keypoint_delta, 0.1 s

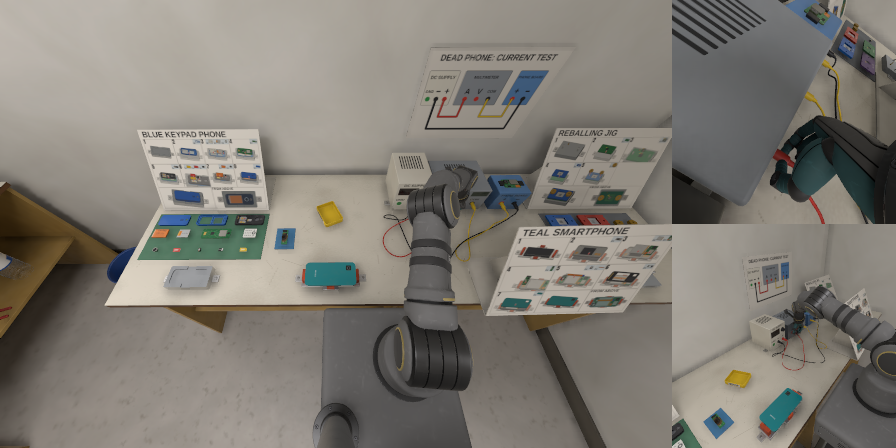R 418 705 563, -36 91 22, 92 38 -8, 1, tips 13 29 89, 16 47 91, 5 38 52. Base. Camera 737, 0 82 57, 100 0 0

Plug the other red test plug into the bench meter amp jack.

R498499510504502500496498500t505519489i504482487m500500500 B500500500
